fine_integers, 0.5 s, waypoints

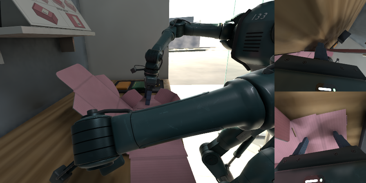R 512 -45 16, 17 2 -99, 13 -99 0, 84. L 593 352 45, 26 -75 -61, 50 -43 75, 0. Base. Camera 453 685 303, 14 -94 -32, -99 -13 -5
51208,-4460,1613,-31117,-2038,-2676,8449,59333,35200,4523,21004,7270,-24,0,0,0,0

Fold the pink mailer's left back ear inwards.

51156,-4519,684,-31115,-2123,-2618,8453,51449,31846,4491,21235,6893,323,0,-5,0,-1
